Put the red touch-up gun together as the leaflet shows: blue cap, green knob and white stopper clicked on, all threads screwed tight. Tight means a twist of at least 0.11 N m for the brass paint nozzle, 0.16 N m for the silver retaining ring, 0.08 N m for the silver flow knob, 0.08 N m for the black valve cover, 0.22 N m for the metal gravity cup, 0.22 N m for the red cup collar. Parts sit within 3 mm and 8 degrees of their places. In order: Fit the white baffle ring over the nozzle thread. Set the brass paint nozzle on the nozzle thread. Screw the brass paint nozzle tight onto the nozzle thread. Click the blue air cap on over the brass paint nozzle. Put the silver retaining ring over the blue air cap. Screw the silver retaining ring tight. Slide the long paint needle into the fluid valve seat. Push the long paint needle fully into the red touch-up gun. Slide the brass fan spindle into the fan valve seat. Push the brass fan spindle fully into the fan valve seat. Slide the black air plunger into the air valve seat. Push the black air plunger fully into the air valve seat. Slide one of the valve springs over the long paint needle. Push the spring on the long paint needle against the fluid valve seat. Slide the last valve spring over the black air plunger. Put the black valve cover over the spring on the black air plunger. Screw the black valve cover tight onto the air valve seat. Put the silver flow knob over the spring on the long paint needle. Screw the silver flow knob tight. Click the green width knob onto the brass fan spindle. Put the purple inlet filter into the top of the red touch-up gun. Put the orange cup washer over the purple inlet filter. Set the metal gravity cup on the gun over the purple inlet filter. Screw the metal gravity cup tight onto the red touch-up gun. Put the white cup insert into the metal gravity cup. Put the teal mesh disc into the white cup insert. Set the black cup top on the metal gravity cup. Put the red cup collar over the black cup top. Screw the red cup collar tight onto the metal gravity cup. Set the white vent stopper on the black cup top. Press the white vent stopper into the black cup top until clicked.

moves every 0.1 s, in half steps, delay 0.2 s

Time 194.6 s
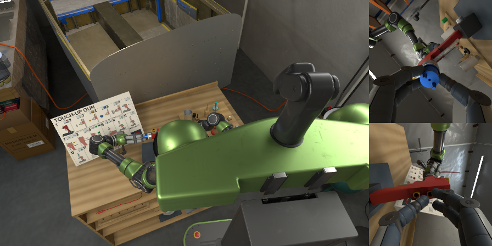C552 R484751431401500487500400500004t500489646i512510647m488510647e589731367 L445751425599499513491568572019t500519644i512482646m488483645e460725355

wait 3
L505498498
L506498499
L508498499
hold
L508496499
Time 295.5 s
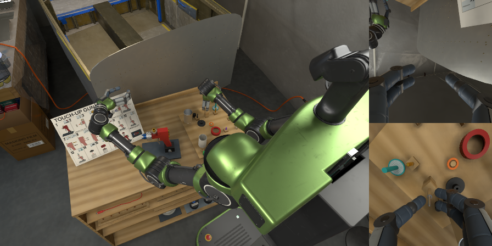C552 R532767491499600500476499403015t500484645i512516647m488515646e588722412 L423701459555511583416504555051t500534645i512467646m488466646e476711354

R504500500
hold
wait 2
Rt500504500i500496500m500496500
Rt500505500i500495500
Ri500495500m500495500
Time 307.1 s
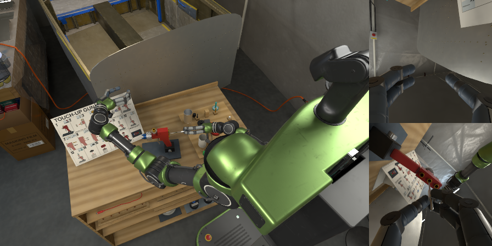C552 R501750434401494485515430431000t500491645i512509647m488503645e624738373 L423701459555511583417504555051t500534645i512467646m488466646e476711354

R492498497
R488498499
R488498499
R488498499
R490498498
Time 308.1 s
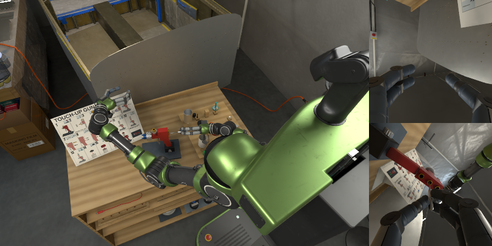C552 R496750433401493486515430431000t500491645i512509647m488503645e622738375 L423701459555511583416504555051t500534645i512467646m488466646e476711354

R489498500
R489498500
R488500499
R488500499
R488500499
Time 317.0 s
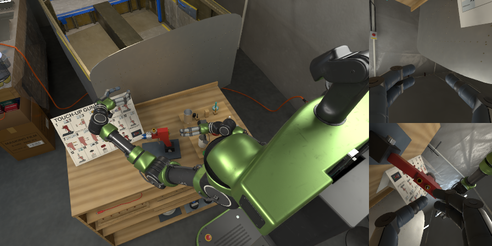C552 R499750433402511484504433426010t500486644i512513646m488513646e622738376 L423701459555511583417504555051t500534645i512467646m488466646e476711354

R544532599539480441500
R551528600539480441500
R558522601539478441500
R565516602538478439500
R573510603537476440500
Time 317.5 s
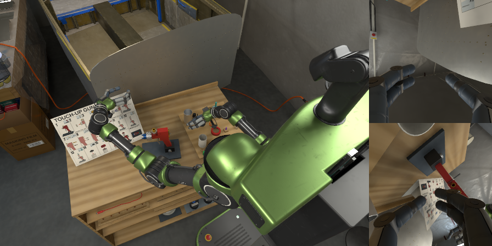C552 R509757453418553480493456411014t500484645i512515646m488515646e611736388 L422701459555511583416504555051t500534645i512467646m488466646e476711354

R577508604534474439500
R583504603534472439500
R589500601532472440500
R594496598530470440500
R595496595528470439500
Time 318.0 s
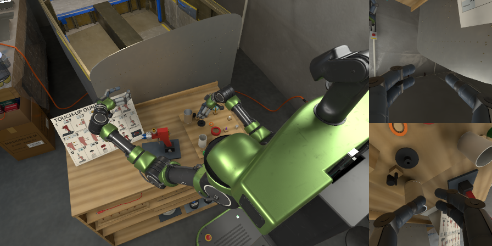C552 R525761475452587486498482402015t500484645i512515646m488515646e603731401 L423701459555511583416504555051t500534645i512467646m488466646e476711354

R593504590527468442500
R583516579522470446500
R560538556516478462500
R536556532510486478500
R516562511
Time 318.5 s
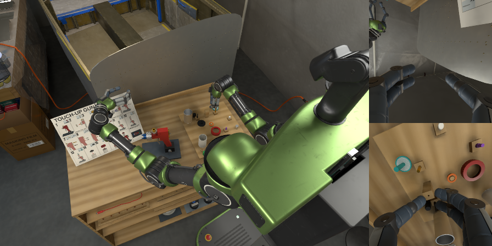C552 R544762494493600497516498401015t500484645i512515646m488515646e599727409 L423701459555511583416504555051t500534645i512467646m488466646e476711354

R507554501
R504534498
hold
hold
hold
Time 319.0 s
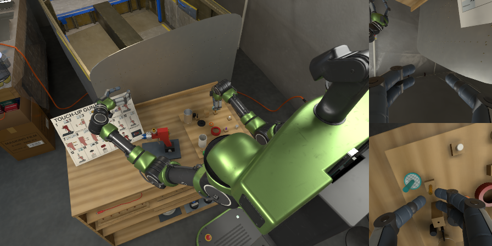C552 R547773497500600500520500402015t500484645i512515646m488515646e600728408 L423701459555511583416504555051t500534645i512467646m488466646e476711354

hold
R501508497
R500520496500502500500
R500530496
R501532497
R502530499
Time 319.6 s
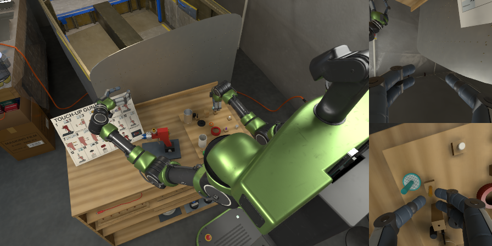C552 R547775496500600500519500402015t500484645i512515646m488515646e600728408 L423701459555511583416504555051t500534645i512467646m488466646e476711354

R502526499
R502520499
R502514499
hold
hold
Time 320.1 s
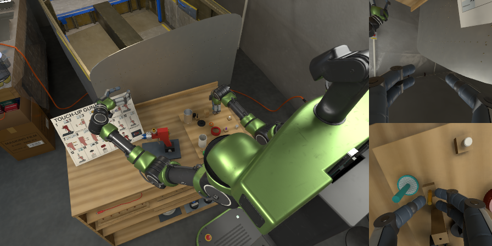C552 R547781496500600500519500402015t500484645i512515646m488515646e600728408 L423701459555511583416504555051t500534645i512467646m488466646e476711354

hold
hold
R502500499
R503502497
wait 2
R502498499
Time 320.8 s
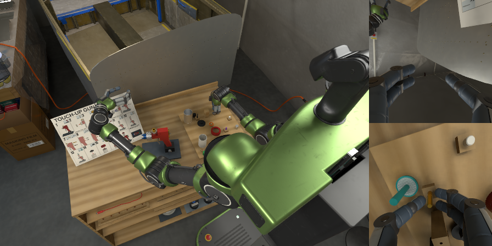C552 R547782496500600500519500402015t500484645i512515646m488515646e600729408 L423701459555511583416504555051t500534645i512467646m488466646e476711354

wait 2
Rt500505500i500496500m500495500
hold
Ri500496500
Rt500505500i500496500m500495500
Rt500505500i500496500m500495500
Rt500505500i500496500m500495500
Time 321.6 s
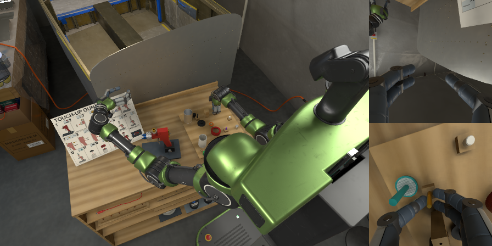C552 R547782496500600500519500402006t500488645i512512646m488511646e600728408 L423701459555511583416504555051t500534645i512467646m488466646e476711354

Rt500501500i500499500m500498500
Rt500503498i500497499m500499499
Rt500506497i500495498m500497498
Rt500507496i500494497m500496498
Rt500507497i500493497
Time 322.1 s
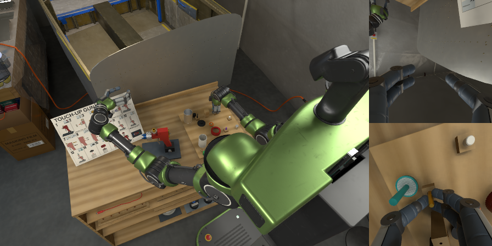C552 R547782496500600500519500402000t500491645i512510647m488506646e600728408 L423701459555511583416504555051t500534645i512467646m488466646e476711354

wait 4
R503498497
hold
hold
R503476497
R503454497
R500432496499500503500
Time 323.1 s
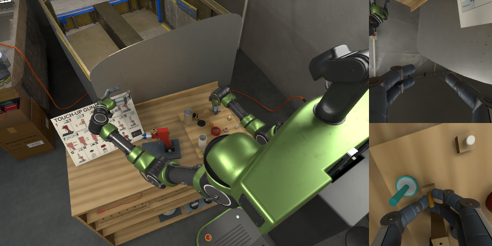C552 R547782496500600500519500402000t500492645i512510646m488503645e600729407 L423701459555511583416504555051t500534645i512467646m488466646e476711354

R497424493496502506500
R487414480492508517500
R476408465486514528500
R458410444480518544500
R444418429476520554500
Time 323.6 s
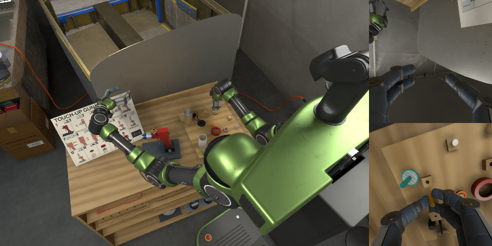C552 R545766493492600497516498401000t500493645i512510646m488503645e600728408 L423701459555511583417504555051t500534645i512467646m488466646e476711354

R431432415473520562500
R424442409472520565500
R420452404470518566500
R417458403470518566500
R417462401470518566500
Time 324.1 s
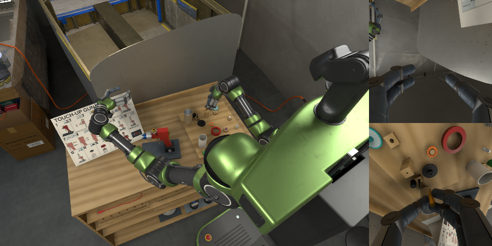C552 R529752476451586484505485401000t500493645i512510646m488503645e605732401 L423701459555511583417504555051t500534645i512467646m488466646e476711354

R418468401470518566500
R425472400470518566500
R429476400470518566500
R438480401470518566500
R444486400469518564500
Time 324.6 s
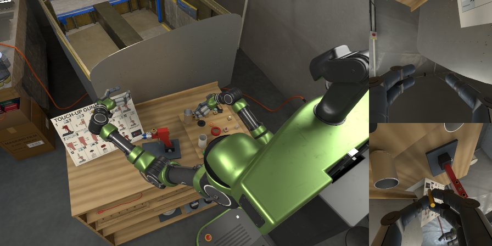C552 R511744456416549479504466406000t500493645i512510646m488503645e612736387 L423701459555511583417504555051t500534645i512467646m488466646e476711354

R451496399470518561500
R455502404475516557500
R452506421482512543500t500505499i500492497
R443506442489508529500
R443502466
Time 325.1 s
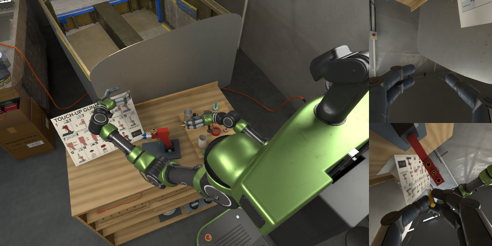C552 R499742436401507485510451413000t500493645i512510646m488503645e623738374 L423701459555511583417504555051t500534645i512467646m488466646e476711354

R450500481
R470498492
hold
hold
hold
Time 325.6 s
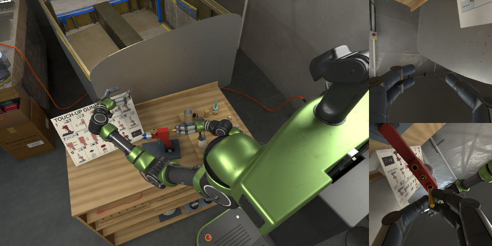C552 R490743432401500486512450414000t500493646i512510647m488503645e620738376 L422701459555511583416504555051t500534645i512467646m488466646e476711354

hold
hold
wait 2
R501500502
R503500501501500502500
hold
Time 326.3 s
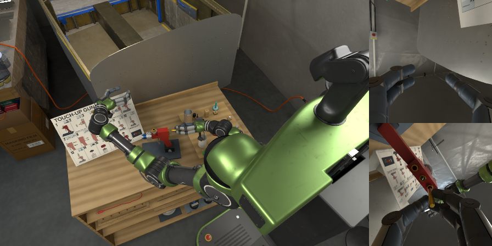C552 R490743432401501486512450414000t500493646i512510647m488503645e620738376 L423701459555511583416504555051t500534645i512467646m488466646e476711354

hold
R502498499
hold
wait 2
R499498498499496503500
R497500499499494507500
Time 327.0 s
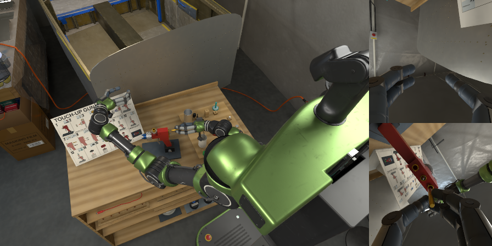C552 R490743432401500486512450414000t500493646i512510647m488503645e620738377 L423701459555511583416504555051t500534645i512467646m488466646e476711354

R496500500500494509500
R496500500499496507500
R496498500
R495498498
hold
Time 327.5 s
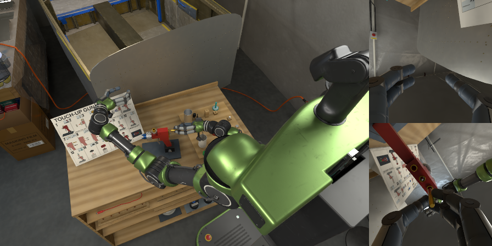C552 R488743432402496483517450415000t500493646i512510647m488503645e618738378 L423701459555511583416504555051t500534645i512467646m488466646e476711354

R499498498
R499498498
R497498499
hold
R497498499
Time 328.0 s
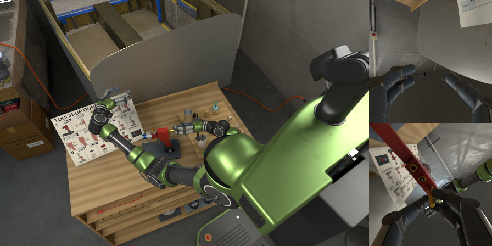C552 R487743432402496483517450415000t500493646i512510647m488503645e618737378 L423701459555511583416504555051t500534645i512467646m488466646e476711354

R497498497
R495498498
R494498496
R492498497
R492498497
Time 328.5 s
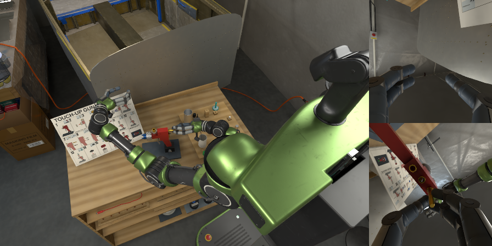C552 R486743431402496483517450415000t500493646i512510647m488503645e617737379 L423701459555511583416504555051t500534645i512467646m488466646e476711354

R493498499
R493498499
R493498499
R492498497
R494498496
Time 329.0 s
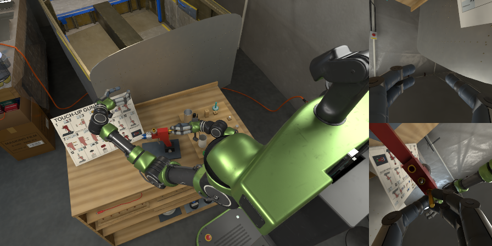C552 R484743431402496483517450415000t500493646i512510647m488503645e615737379 L423701459555511583416504555051t500534645i512467646m488466646e476711354

R497498497
hold
hold
hold
Rt500502499i500496499
Rt500499500i500499500m500499500
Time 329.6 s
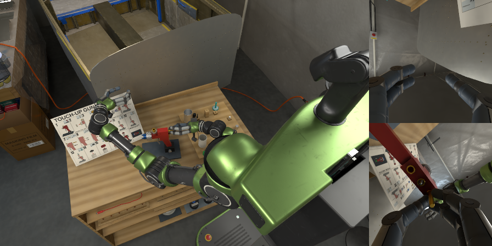C552 R483743431402496483517450415000t500493646i512510647m488503645e614737380 L423701459555511583416504555051t500534645i512467646m488466646e476711354

Rt500498500i500501500m500502500
Rt500497500i500503500m500503500
Rt500497499i500504499m500505500
Rt500491500i500508500m500510501
Rt500492500i500505500m500510501
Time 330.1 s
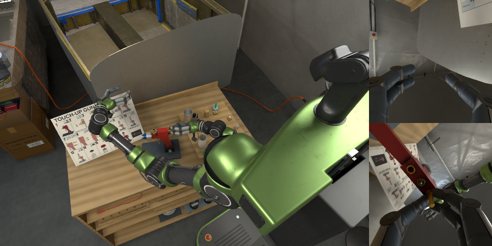C552 R483743431402496483517450415003t500489646i512513647m488506645e614737380 L423701459555511583416504555051t500534645i512467646m488466646e476711354

Ri500502500m500508501
Rt500498500m500505501
hold
hold
hold
R509500500
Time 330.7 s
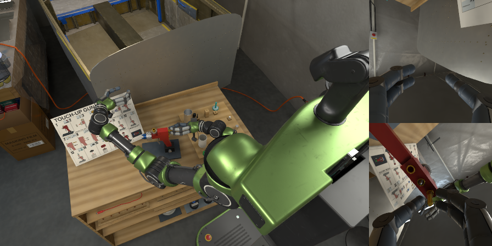C552 R483743431402496483517450415018t500482646i512517647m488516646e614737380 L423701459555511583416504555051t500534645i512467646m488466646e476711354

R518500501
R532498503
R544498505
R548498505
R545498504
R537498494502500499500
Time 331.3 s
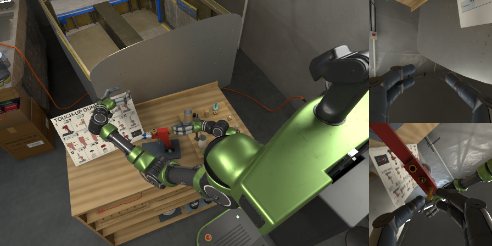C552 R488743432402496483517450415018t500482646i512517647m488516646e618738378 L423701459555511583417504555051t500534645i512467646m488466646e476711354

R526496484501504497500
R516496473502506495500
R511494471501506493500
R507494477
hold
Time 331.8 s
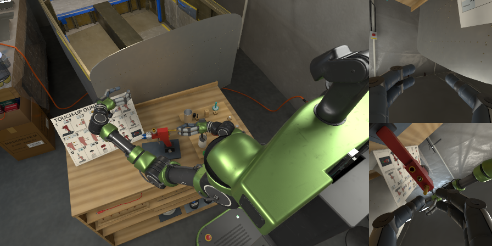C552 R493743429401499485513450414018t500482646i512517647m488516646e623738374 L423701459555511583417504555051t500534645i512467646m488466646e476711354

hold
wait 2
R502498499
R498498496
R494498496
R491498495
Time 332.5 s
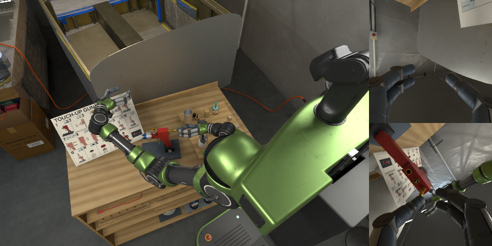C552 R494742427401500486512450414018t500482646i512517647m488516646e624738374 L423701459555511583416504555051t500534645i512467646m488466646e476711354

R489498496
R489498496
R489498496
R490498498
R490498498
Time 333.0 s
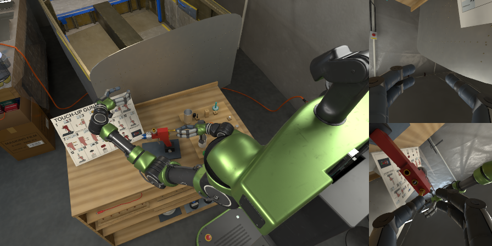C552 R491742427401500486512450414018t500482646i512517647m488516646e623738375 L423701459555511583416504555051t500534645i512467646m488466646e476711354

R490498498
R490500498
R490500498
R490498498
R489498496
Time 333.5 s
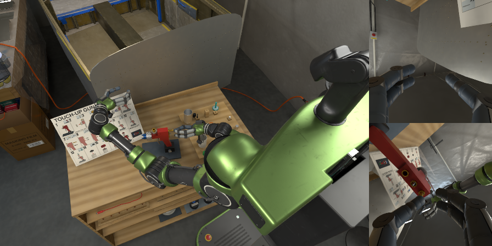C552 R488742426401500486512450414018t500482646i512517647m488516646e621738376 L423701459555511583416504555051t500534645i512467646m488466646e476711354

R489498496
R489498496
R493498499
hold
hold
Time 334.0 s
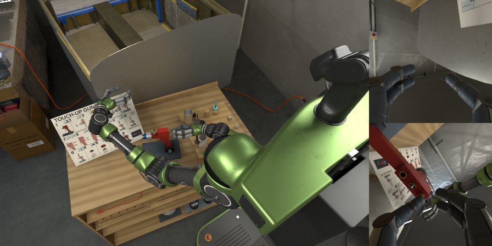C552 R486742426401500486512450414018t500482646i512517647m488516646e619738377 L423701459555511583416504555051t500534645i512467646m488466646e476711354

hold
hold
R499498498
hold
R497498497
hold
R502498499
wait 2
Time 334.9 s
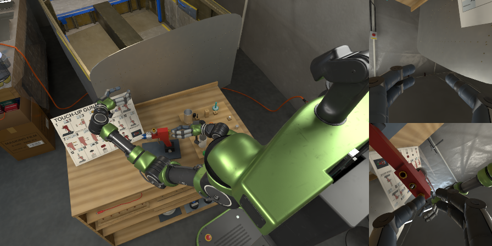C552 R485742426401500486512450414017t500483645i512517647m488516646e619738377 L423701459555511583417504555051t500534645i512467646m488466646e476711354

hold
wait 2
R527498501500500500500t500500501i500499500m500499500
R551498506498502501500t500502499i500498499
R566494514486504504500t500506498i500495499m500496499
R560486521472508510500t500501500i500499500m500499500
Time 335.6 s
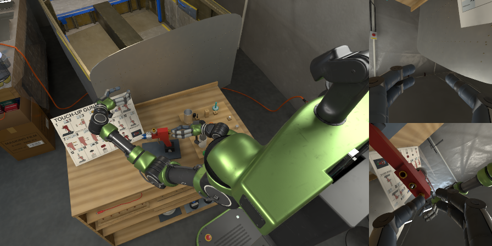C552 R487742426401500486512450414017t500482646i512516647m488516646e621738376 L423701459555511583416504555051t500534645i512467646m488466646e476711354

R541480532455514516500
R522476540444520521500m500501501
R510476546435522522500
R504476553434524523500
R502480558433526521500
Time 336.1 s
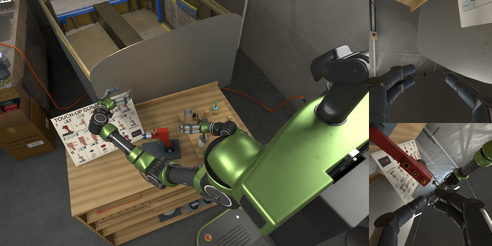C552 R496739432401489496511430429014t500484646i512515646m488515647e625738373 L423701459555511583416504555051t500534645i512467646m488466646e476711354

R504484562433528521500
R504490564433530521500
R505494566433530521500
R506498567433532521500
R507500569433532521500
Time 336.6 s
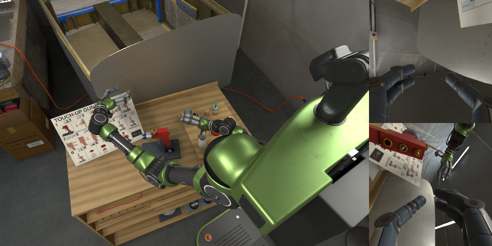C552 R496735446406478524514406467014t500484646i512515646m488515647e621738376 L423701459555511583416504555051t500534645i512467646m488466646e476711354

R509508568435534520500
R511510569435534520500
R515516568434536519500
R516518565434536519500
R519522562436538518500
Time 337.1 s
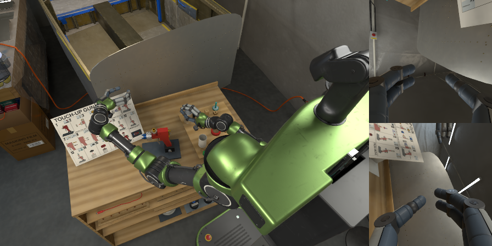C552 R498737461418484555526404509014t500484646i512515646m488515647e616737380 L423701459555511583416504555051t500534645i512467646m488466646e476711354

R521526561437540517500
R523528557437542517500
R524530553437542517500
R526532548437542517500
R526532543437544517500
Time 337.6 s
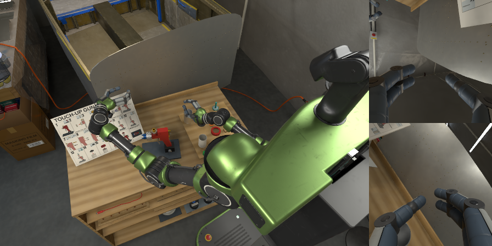C552 R502743475438506578545420541014t500484646i512515646m488515647e611736384 L423701459555511583416504555051t500534645i512467646m488466646e476711354

R528532538439546516500
R528532533439546516500
R530534528441546515500
R528530525441548515500
R528530518443550515500
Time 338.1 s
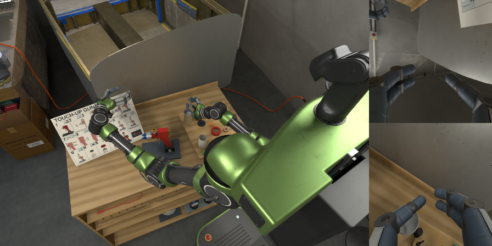C552 R507751483462537585568449552014t500484646i512515646m488515647e605735390 L423701459555511583416504555051t500534645i512467646m488466646e476711354

R528526514443550515500
R527524507446550516500
R527520506446552516500
R524518500446552516500
R522512499446554516500
